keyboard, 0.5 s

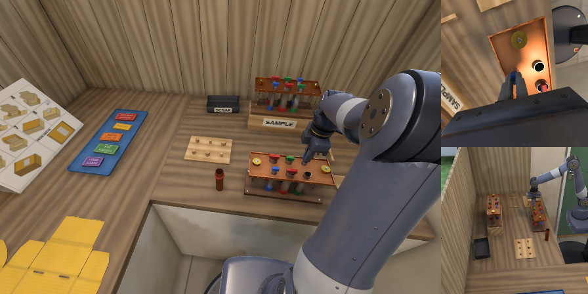R 308 532 429, 0 100 -1, -14 -1 -99, 9. Base. Camera 702, 0 74 67, 100 0 0

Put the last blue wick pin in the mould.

> f9 z17
